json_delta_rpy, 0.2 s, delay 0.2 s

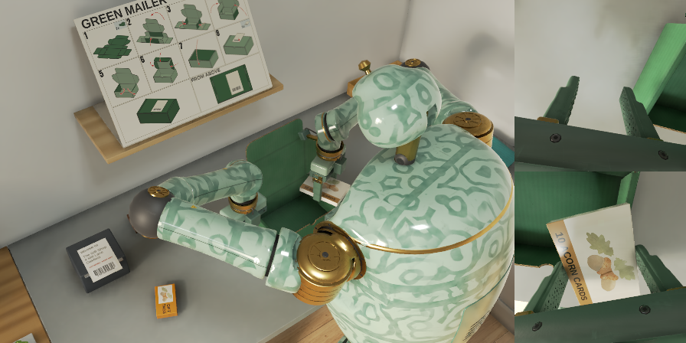R 368 -132 883, 1 1 -100, 24 -97 -1, 79. L 404 133 869, 1 1 -100, -4 -100 -1, 50. Base. Camera -278 719 1982, 52 -49 -70, -69 -72 -2

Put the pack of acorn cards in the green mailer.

{"right": {"position": {"x": 17.5, "y": 21.0, "z": -8.8}, "rotation": {"roll": 0.0, "pitch": 0.2, "yaw": -9.6}, "grip": 0.70}}
